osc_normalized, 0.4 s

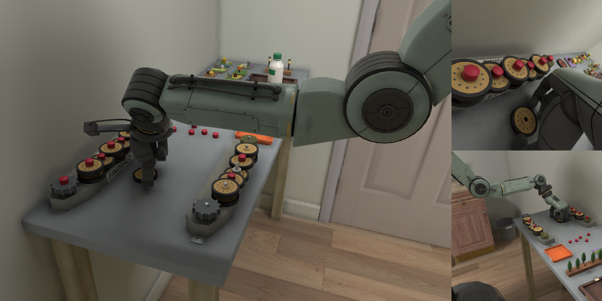R 703 123 745, 0 0 -100, 74 -67 0, 34, tips 21 19 135, 21 93 136, 8 52 89, -13 49 79. Base. Camera 185 562 1198, 50 -70 -51, -80 -59 3

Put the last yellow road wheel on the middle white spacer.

[0.001, 0.003, -0.056, 0.000, 0.000, 0.000, 0.51, 0.004, 0.010, 0.002, 0.007, -0.020, -0.014, 0.000, 0.000, 0.000, 0.000, 0.000, 0.000, 0.000, 0.000, 0.000]
